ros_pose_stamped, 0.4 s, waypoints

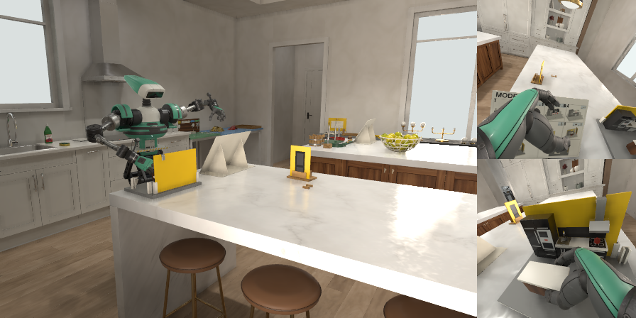R 578 -264 95, -11 72 -68, 99 16 1, 39, tips 16 19 124, 23 72 125, 6 72 125, -10 43 56, -22 42 51. L 446 295 358, 32 -69 -65, -91 -42 0, 64, tips 15 -7 124, 24 -86 125, 6 -86 125, -10 -40 66, -22 -40 59. Base. Camera 2245 -1231 519, -70 69 -19, 70 72 0
right_pose: {position: {x: 0.5783, y: -0.2636, z: 0.0952}, orientation: {x: -0.593, y: -0.700, z: -0.262, w: 0.299}}
right_gripper: {position: 0.0387}
right_thumb: {thumb_x: 0.0158, thumb_y: 0.0186, thumb_z: 0.1243}
right_index: {index_x: 0.0233, index_y: 0.0724, index_z: 0.1253}
right_middle: {middle_x: 0.0056, middle_y: 0.0722, middle_z: 0.1251}
right_ring: {ring_x: -0.0099, ring_y: 0.0432, ring_z: 0.0557}
right_little: {little_x: -0.0218, little_y: 0.0415, little_z: 0.0510}
left_pose: {position: {x: 0.4459, y: 0.2952, z: 0.3580}, orientation: {x: 0.765, y: -0.491, z: 0.352, w: 0.225}}
left_gripper: {position: 0.0637}
left_thumb: {thumb_x: 0.0150, thumb_y: -0.0073, thumb_z: 0.1245}
left_index: {index_x: 0.0241, index_y: -0.0859, index_z: 0.1254}
left_middle: {middle_x: 0.0065, middle_y: -0.0861, middle_z: 0.1250}
left_ring: {ring_x: -0.0097, ring_y: -0.0399, ring_z: 0.0662}
left_little: {little_x: -0.0218, little_y: -0.0395, little_z: 0.0589}
base: {forward: 0.0000, left: 0.0000, turn_left: 0.000}

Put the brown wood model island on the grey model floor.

right_pose: {position: {x: 0.5779, y: -0.2630, z: 0.0834}, orientation: {x: -0.592, y: -0.700, z: -0.262, w: 0.300}}
right_gripper: {position: 0.0237}
right_thumb: {thumb_x: 0.0174, thumb_y: 0.0390, thumb_z: 0.1199}
right_index: {index_x: 0.0224, index_y: 0.0620, index_z: 0.1229}
right_middle: {middle_x: 0.0061, middle_y: 0.0619, middle_z: 0.1219}
right_ring: {ring_x: -0.0100, ring_y: 0.0434, ring_z: 0.0555}
right_little: {little_x: -0.0214, little_y: 0.0415, little_z: 0.0510}
left_pose: {position: {x: 0.4458, y: 0.2955, z: 0.3580}, orientation: {x: 0.765, y: -0.491, z: 0.352, w: 0.225}}
left_gripper: {position: 0.0639}
left_thumb: {thumb_x: 0.0149, thumb_y: -0.0074, thumb_z: 0.1245}
left_index: {index_x: 0.0240, index_y: -0.0857, index_z: 0.1254}
left_middle: {middle_x: 0.0064, middle_y: -0.0860, middle_z: 0.1250}
left_ring: {ring_x: -0.0097, ring_y: -0.0404, ring_z: 0.0659}
left_little: {little_x: -0.0214, little_y: -0.0395, little_z: 0.0582}
base: {forward: 0.0000, left: 0.0001, turn_left: 0.000}
